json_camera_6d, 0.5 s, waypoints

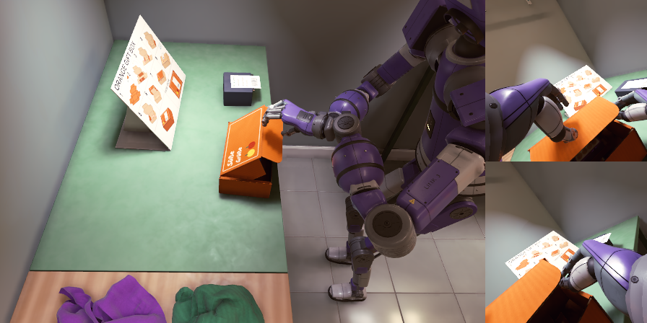R 76 -149 1235, -94 33 -3, -31 -84 45, 0, tips 15 37 125, 21 53 126, 4 51 125, -12 46 121. L 102 -108 1091, -52 26 81, 72 65 25, 50, tips 15 -15 124, 21 -79 125, 4 -79 125, -13 -80 122. Base. Camera 1773, 6 -64 -77
{"right": {"position": [0.076, -0.149, 1.235], "rotation": [-0.121, -0.432, -0.894, -0.311, -0.839, 0.447], "gripper": 0.000, "thumb": [0.015, 0.037, 0.125], "index": [0.021, 0.053, 0.126], "middle": [0.004, 0.051, 0.125], "ring": [-0.012, 0.046, 0.121]}, "left": {"position": [0.102, -0.108, 1.091], "rotation": [0.461, -0.717, 0.523, 0.719, 0.647, 0.253], "gripper": 0.050, "thumb": [0.015, -0.015, 0.124], "index": [0.021, -0.079, 0.125], "middle": [0.004, -0.079, 0.125], "ring": [-0.013, -0.080, 0.122]}, "base": [0.000, 0.000, 0.000]}

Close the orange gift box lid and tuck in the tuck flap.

{"right": {"position": [0.077, -0.149, 1.235], "rotation": [-0.120, -0.432, -0.894, -0.311, -0.838, 0.447], "gripper": 0.000, "thumb": [0.012, 0.048, 0.122], "index": [0.020, 0.044, 0.123], "middle": [0.004, 0.051, 0.124], "ring": [-0.012, 0.045, 0.121]}, "left": {"position": [0.102, -0.109, 1.094], "rotation": [0.470, -0.705, 0.531, 0.717, 0.656, 0.235], "gripper": 0.050, "thumb": [0.015, -0.015, 0.124], "index": [0.021, -0.079, 0.125], "middle": [0.004, -0.079, 0.125], "ring": [-0.013, -0.079, 0.122]}, "base": [0.000, 0.000, 0.000]}
